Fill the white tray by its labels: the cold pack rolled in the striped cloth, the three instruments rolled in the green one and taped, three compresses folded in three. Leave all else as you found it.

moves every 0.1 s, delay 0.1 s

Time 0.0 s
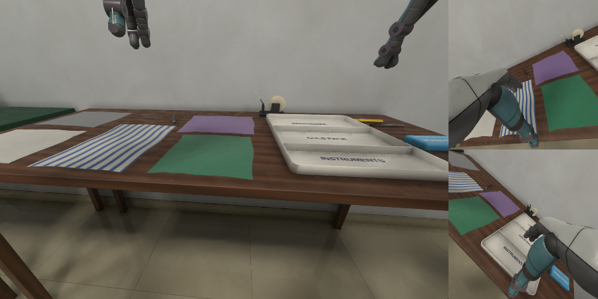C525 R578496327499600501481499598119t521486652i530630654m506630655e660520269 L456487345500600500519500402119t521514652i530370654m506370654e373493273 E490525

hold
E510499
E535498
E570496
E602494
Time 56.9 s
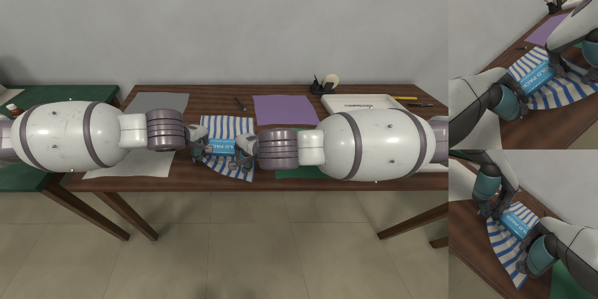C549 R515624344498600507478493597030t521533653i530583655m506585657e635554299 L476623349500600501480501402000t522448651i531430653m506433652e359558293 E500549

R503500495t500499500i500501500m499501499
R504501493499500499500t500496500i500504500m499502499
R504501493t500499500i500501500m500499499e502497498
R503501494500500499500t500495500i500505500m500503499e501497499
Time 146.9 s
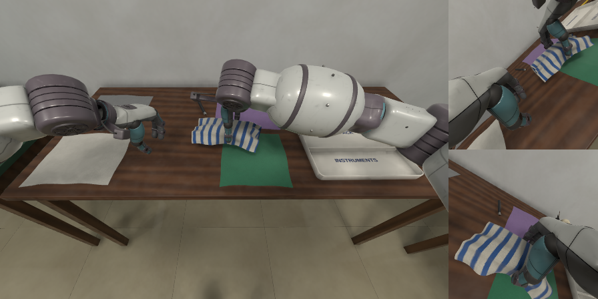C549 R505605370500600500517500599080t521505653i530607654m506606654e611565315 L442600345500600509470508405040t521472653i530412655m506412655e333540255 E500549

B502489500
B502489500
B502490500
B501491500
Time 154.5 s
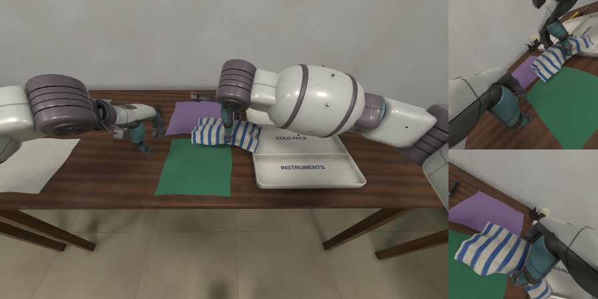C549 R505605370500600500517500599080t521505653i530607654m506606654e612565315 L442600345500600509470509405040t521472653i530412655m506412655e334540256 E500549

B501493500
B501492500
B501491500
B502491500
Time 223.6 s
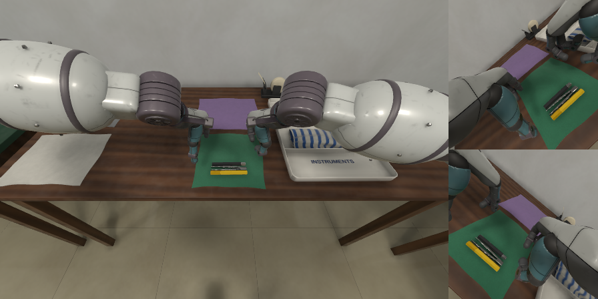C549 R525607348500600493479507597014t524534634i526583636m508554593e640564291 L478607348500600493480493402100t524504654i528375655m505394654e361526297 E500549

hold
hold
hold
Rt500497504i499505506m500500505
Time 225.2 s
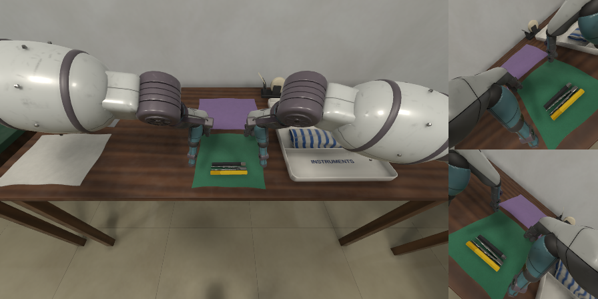C549 R525607348500600493479507597119t522486652i530630654m506630654e640564291 L478607348500600493480493402119t521514652i530372654m505370655e361526297 E500549

B464495499
B453494499
B452494499
B461494500
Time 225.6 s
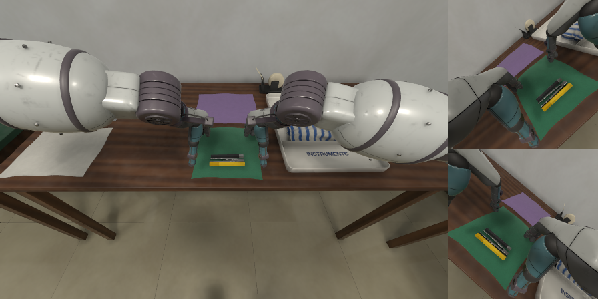C549 R525607348500600492479508597119t522486652i530630654m506630654e640564291 L478607347500600493480493402119t521514652i530372654m505370655e362526296 E500549

B478497500
hold
hold
hold
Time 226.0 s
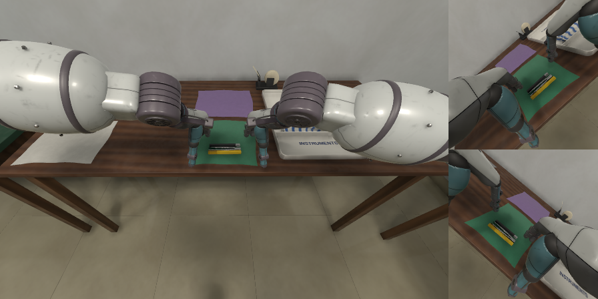C548 R525606349500600494479506598119t522486652i530630654m506630654e640564293 L477607348500600494480494402119t521514652i530372654m505370655e361526299 E500549

R500499499
hold
hold
hold
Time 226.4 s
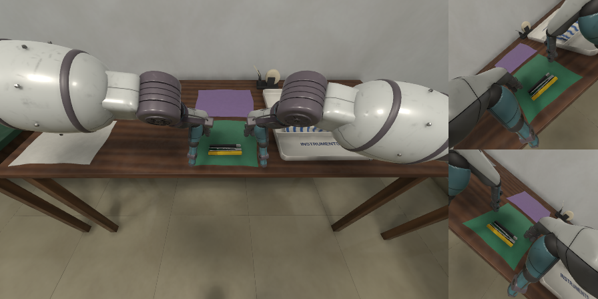C549 R525607348500600493479507597119t522486652i530630654m506630654e640564292 L478607348500600493480493402119t521514652i530372654m505370655e361526297 E500549

hold
hold
hold
hold
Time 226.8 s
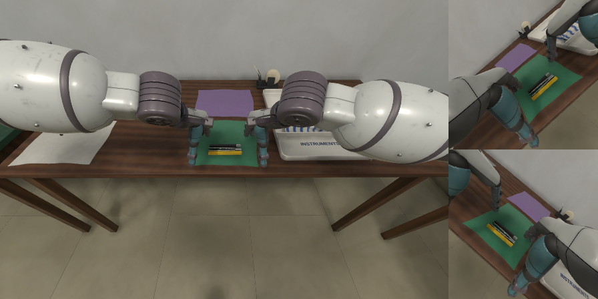C549 R525607348500600493479507597119t522486652i530630654m506630654e640564291 L478607347500600493480493402119t521514652i530372654m505370655e362526297 E500549

hold
hold
hold
hold
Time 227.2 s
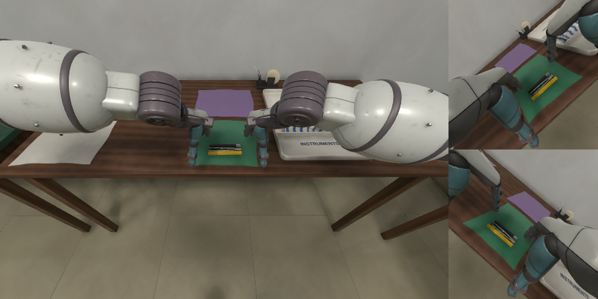C549 R525607348500600493479507597119t522486652i530630654m506630654e640564291 L478607348500600493480493402119t521514652i530372654m505370655e361526297 E500549

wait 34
R500501500t500501500i500499500m500499500 L499501500t500498501i500499500m501502500
R500503499t500505501m500498500 L499503499t500495501i500501500
R499505498i500496501m500495500 L498505499499500500500i500503501m500505500
R499507498499500500500t500508502i500496501m500498500 L498507498t500495501i500505500
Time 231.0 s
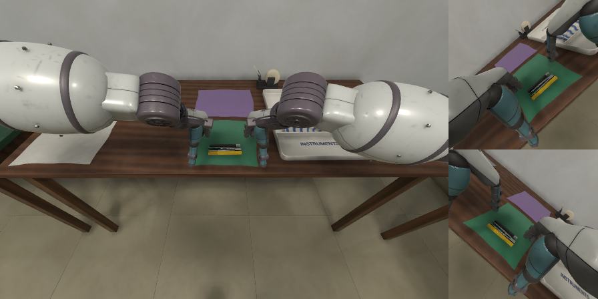C549 R525607348500600493479507597119t522489652i530628654m506628654e640564291 L477608347500600493480493402119t521512652i530373654m506371655e361526297 E500549

R499508498t500504501i500496501m500499500 L497508499t500494501i500506500m500504500
R499509498499500500500t500505500i500494500m500497500 L498509499499500500500m500504500
R499508498499500500500t500504500m500494500 L498508499i500504500m500504500
R500508499t500504500i500495500m500493500 L498508499499500500500t500497500i500505500m500505500
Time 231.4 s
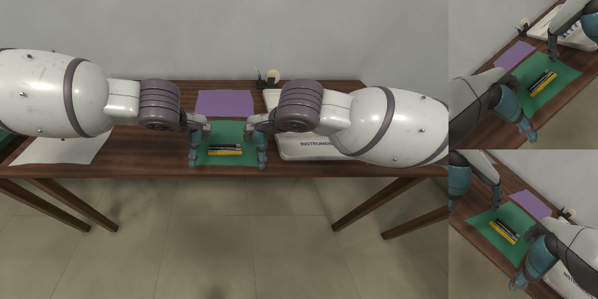C549 R524611347500600491479508597107t522496653i530621655m506625654e640566291 L476611347500600492480492402107t521506653i530379654m506377655e361528297 E500549

R500508499499500500500t500505500i500495500m500492500 L498508499t500495500i500505500m500507500
R499509499t500506500i500494500m500494500 L498509499499500500500t500500499i500506500
R499509500499500500500i500492500m500495500 L498509499t500508499i500505500m500507500
R499509500t500505500i500495500m500494500 L498508500499499500500t500509499i500506500m500505500
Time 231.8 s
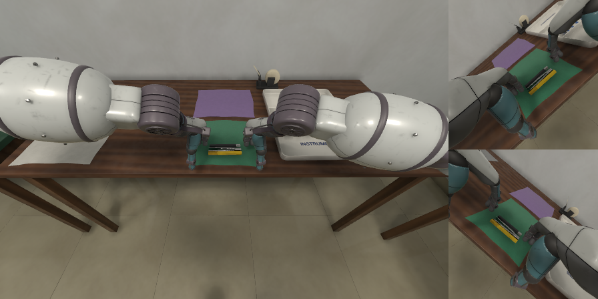C549 R524614347500600490479510597095t522501653i530616655m506617654e640567291 L476614346500600491480491403096t522501654i530385655m506383655e360530297 E500549

R499508500499500500500t500504500i500495500m500492500 L499508500i500505500m500507500e501502501
R499508500t500505500i500494500m500490500 L499508500499500500500i500506500m500506500e501501501
R500508500t500507500i500492500m500489500 L499508501i500505500m500507500e501501501
R500509500499500500500t500510500m500495500 L499509500499500500500i500506500m500506500
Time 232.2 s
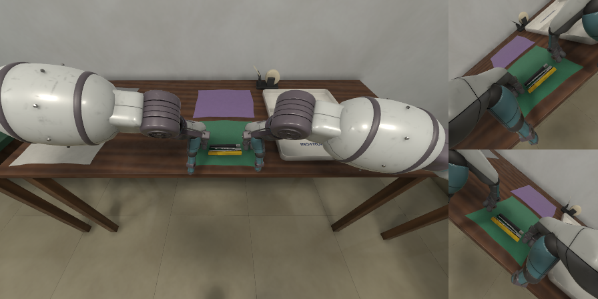C549 R524618347500599489479511597079t522507653i529607655m506606654e639569291 L475618346500599489480489403097t521510653i529393655m506392655e360531297 E500549

R499507500t500511500i500495500m500495500 L500508501i500505500m500505500
R499508500t500509500i500495500m500495500 L500509500499500500500i500505500m500505500
R500509501t500503500i500495500 L500509501i500505500m500505500
R500509502t500502500i500495500m499495500 L500508501i500505500m500505500
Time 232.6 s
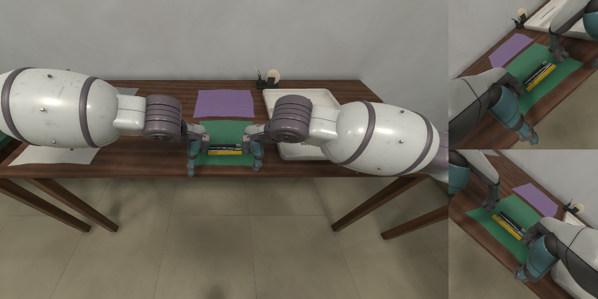C549 R524620347500599488479512597062t522518653i529601655m506600654e639570290 L475621346500599488480488403092t521510653i529399655m506398655e361533297 E500549

R499509502t500503500i500495500m499495500e500500500 L501508502i500505500m500506499
R499508502i500495500m500495500 L501508503i500505500m500506499
R499507503t500504500i500495500m500496500 L501508503i500505500m500505500
R500507503t500504500i501495500m500497500 L500507503i500505500m500504500
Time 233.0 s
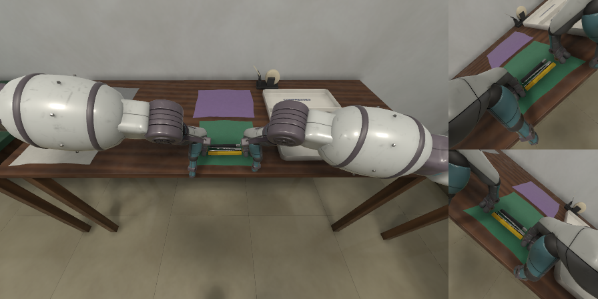C549 R523624348500599488479512597053t522521653i529595655m506594654e638571290 L475625347500599488480488403085t522510653i529405655m506405654e362535298 E500549

R500505503t500504500 L500505503t500496501i500501500m500499500
R500504502i500498500 L500503502t500491502i500502500m500501500
Rt499500500 Lt500496500m500502500
Rt499501500 L500501500t500495499
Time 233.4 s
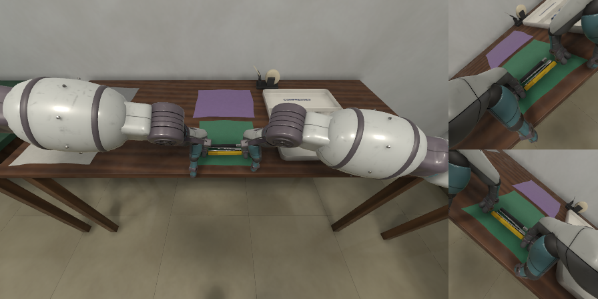C549 R523627349500599488479512597045t522525653i530590655m506591654e638573290 L475627348500599488480488403076t522505654i529409655m506407654e362536299 E500549

Lt500495499
Rt500501500 Lt500491500
Lt500490500
Lt500489500
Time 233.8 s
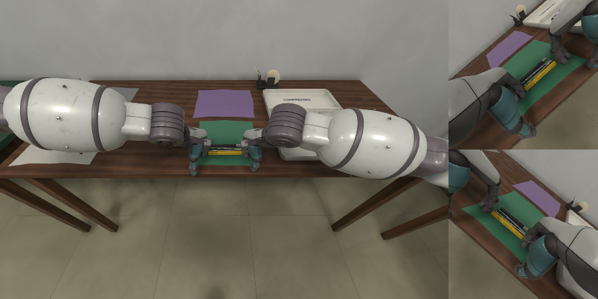C549 R523627349500599488479512597044t521525653i530590655m506591654e638573290 L475627348500599488480488403067t522497653i529410655m506409654e362537299 E500549

Lt500489500
Lt500489500
Lt500488500
Lt500489500
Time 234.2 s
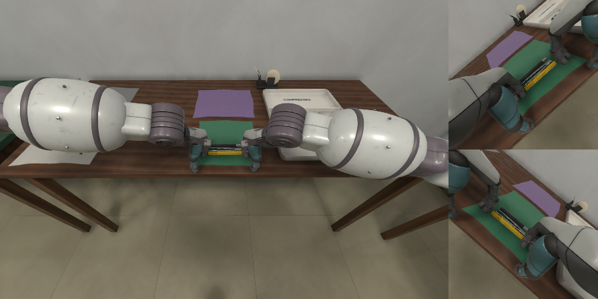C549 R523627349500599488479512597044t521526653i530590655m506591654e638573290 L475627348500599488480488403054t522484653i529410655m506410654e362537299 E500549

Lt500497500i501504500m500502500
Lt499500500i501500500m499500500
R500500499 Lt499498500
R500500498 L500501498t500496500i500501500m500501500
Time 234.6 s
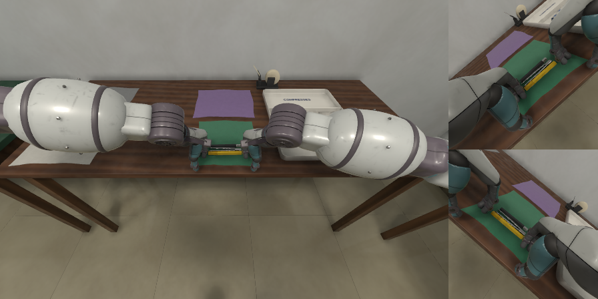C549 R523627349500599488479512597044t521526653i530590655m506591654e638573290 L475627348500599488480488403047t522478653i530411654m506410654e362537299 E500549

R500500496 L500501496t500499500i500499500m501500500
R500500494 L500501493t500498500i500499500
R500500492 L500501491500500500500m500499500
R500500490502499500500 L500501489502500500500
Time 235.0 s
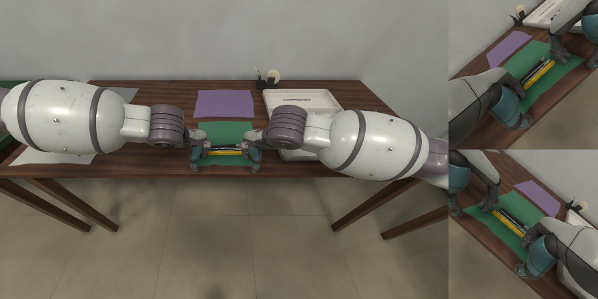C549 R523627347500599488479512597044t521526653i530590655m506591654e638573290 L475627347500599488480489403045t521476653i530410654m506410654e362537298 E500549

R500500489503500500500 L500501488503500500500e496501497
R500502489505500500500 L500502487505500500500e497503497
R500502489507500500500 L500503489506500500500i499500500e497505497
R500503490509500500500 L500503490509500500500e498509497
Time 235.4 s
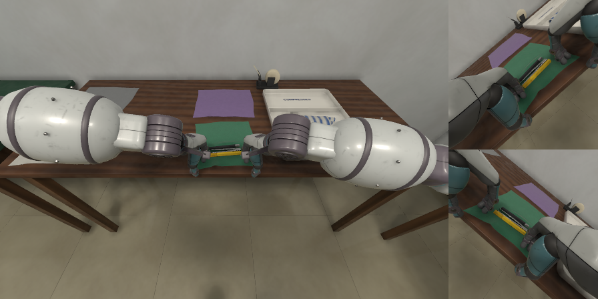C549 R523627343500600492478507597044t521526653i530590655m506591654e640574288 L475627342500600493480493402044t521475653i530410654m506410654e360538297 E500549

R500503491511500500500 L500504490511500500500
R500504492512500500500 L500505491512500500500i500501500
R500504492512500500500 L500505492512500500500
R500505492512500500500e504509489 L500505492513500501500
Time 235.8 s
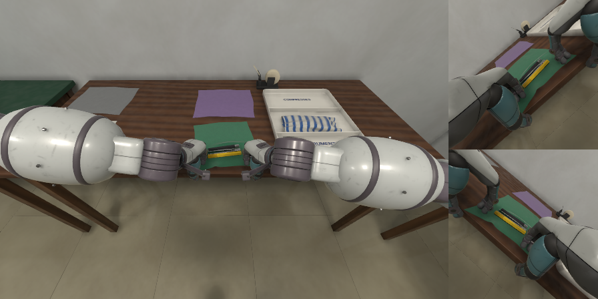C549 R523628340500600510478491597044t521526653i530590655m506591654e642577283 L475629339500600510480510402045t521474653i529409655m506410654e359542295 E500549

R500504492513500500500e504509489 L500505492513500501500i501502500
R500504493513500501500 L500505492513500500500
R500505493513500501500 L500505493512500500500
R500505493512500500500 L500505493512500500500e503517500
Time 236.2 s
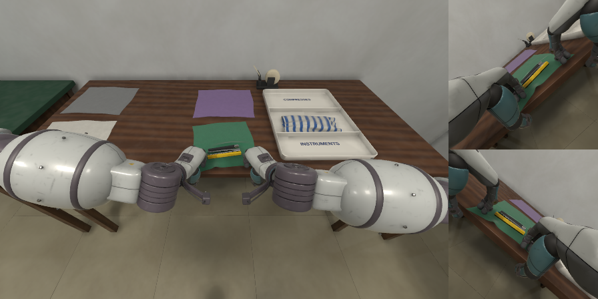C549 R523630338500597525478475594044t521526653i530590655m506591654e644581278 L475630336500597525480525405044t521474653i530410655m506410654e358550294 E500549

R500505493512500500500 L501506493513500501500e505517503
R500504495513500500500 L500506494513500501500
R500505495513500500500 L500506494513500500500
R500505495513500500500 L500506494512500500500
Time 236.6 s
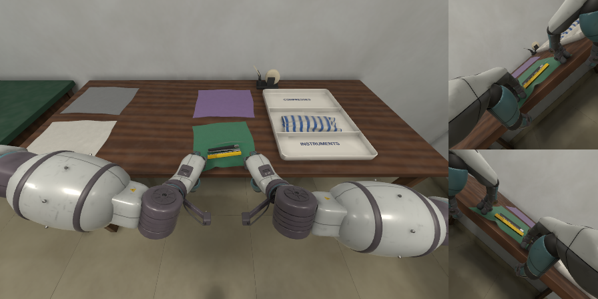C549 R523631336500590544478457587044t521526653i530590655m506591654e644587273 L475631334499590544480543412044t521474653i530410655m506410654e360557294 E500549

R500505494512500500500e500511490 L500505494513500500500i499500500
R500505494512500500500e499511491 L500505495513500501500
R500505495512500500500e499511491 L500506495512500501500
R500505496512500500500e498512491 L500505496512500500500e503524494
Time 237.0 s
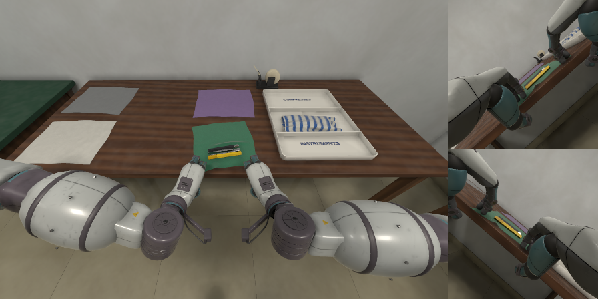C549 R523632334499581559478442578044t521526653i530590655m506591654e645591269 L475633332499580559480558421044t521474653i529410655m506410654e361565294 E500549

R500504496511500500500 L500504496511500500500e499527488
R499503497508500500500 L500504496508500500500i501501500e497524487
R500502498505500500500 L499503498506500500500e498516490
hold
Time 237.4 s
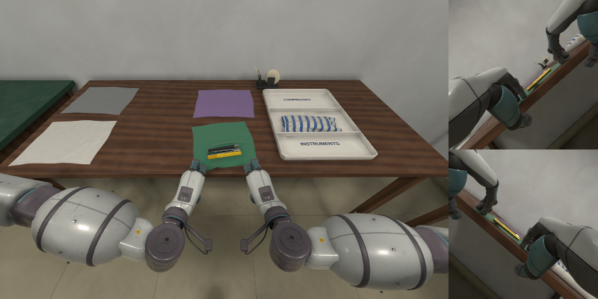C549 R523633333499572569478432570044t521526653i530590655m506591654e644596266 L476634331499573569480567429045t521474653i529409655m506410654e362575290 E500549

R501501500 L500501500
hold
hold
R499500499500501501500t500499500i500502500m500501500 L500500500
R499499498500501502500 L500499500499499499500t500501499i499500499m500499500
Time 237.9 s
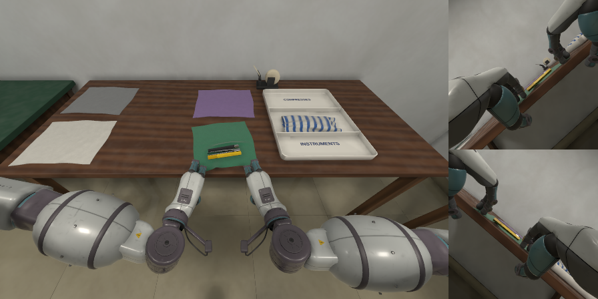C549 R524634333499571570478431569044t521526653i530590655m506591654e644596265 L475634331500570571480569431045t521474653i530409655m506410654e361577289 E500549

R499499497499501503500t500497500i500504500m500503500 L500498500499499497500t500501499
R500499497498501503500t500499500i500501500m500501500 L500498499498499496500t500501500
R500499497498501504500t500496500i500504500m500504500 L500498499498499496500t500501500i500499500m500499500
R499499498498501504500t500499500i500501500m500501500 L500497499498499496500t500502500i500498500m500498500
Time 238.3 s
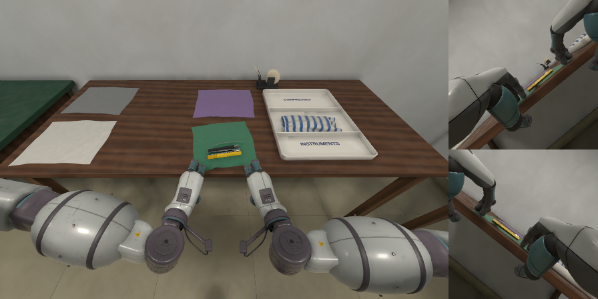C549 R523633331497572569482431571049t521524653i530593655m506593654e644597264 L475633331501572569484569429046t521475653i529409654m506409654e361577288 E500549

R499500498498502505500t500495500i500504500m500504500 L500497500498498495500i500498501
R500499499498502505500t500499500i500501500m500501500 L500498500498498495500t500502500i500498500m500498500
R500499500498502505500t501496500i500503500m500504500 L500499501498498496500i500499500
R500499501499501504500t501499500i500501500m500501500 L500498501499499496500t500502500i500498500m500498500
